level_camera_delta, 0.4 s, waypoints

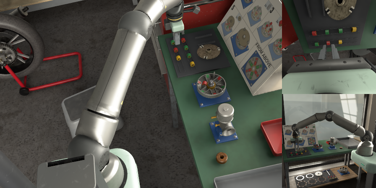R 20 972 1061, 0 100 -1, 16 -1 -99, 16. Base. Camera 1042, -11 78 62, 99 14 0

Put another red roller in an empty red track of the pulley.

R500511502501500500500 B500500500
